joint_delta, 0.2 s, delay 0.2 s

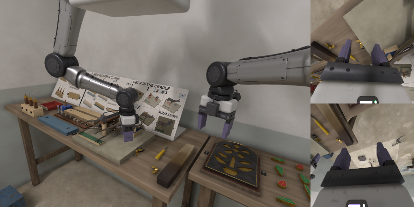R joints -34 52 -34 136 14 -78 67, 108 -264 240, 0 0 -100, -21 -98 0, 70. L joints -7 27 -73 105 1 -77 34, 90 83 106, 0 1 -100, 64 76 0, 54. Torso joints 651. Base. Camera -399 -341 467, 82 48 -31, 52 -85 6

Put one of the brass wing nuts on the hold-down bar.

R499501501501501501500500 L522352430349463505460500
